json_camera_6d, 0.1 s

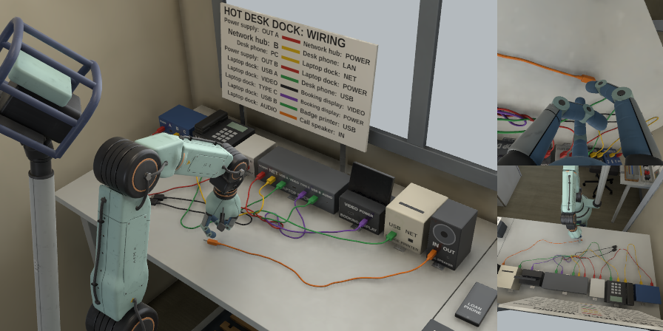R -77 177 1717, -12 73 67, -84 -43 32, 28, tips 0 28 102, 16 9 146, -17 10 146. Base. Camera 1179, -7 -81 -58
{"arm": {"position": [-0.077, 0.177, 1.717], "rotation": [-0.527, 0.526, -0.668, -0.841, -0.432, 0.324], "gripper": 0.028, "thumb": [0.000, 0.028, 0.102], "index": [0.016, 0.009, 0.146], "middle": [-0.017, 0.010, 0.146]}, "base": [0.000, 0.000, 0.000]}

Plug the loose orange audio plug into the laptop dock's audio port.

{"arm": {"position": [-0.079, 0.186, 1.722], "rotation": [-0.482, 0.539, -0.691, -0.867, -0.405, 0.289], "gripper": 0.028, "thumb": [0.000, 0.029, 0.103], "index": [0.016, 0.009, 0.146], "middle": [-0.017, 0.010, 0.146]}, "base": [0.000, 0.000, 0.000]}
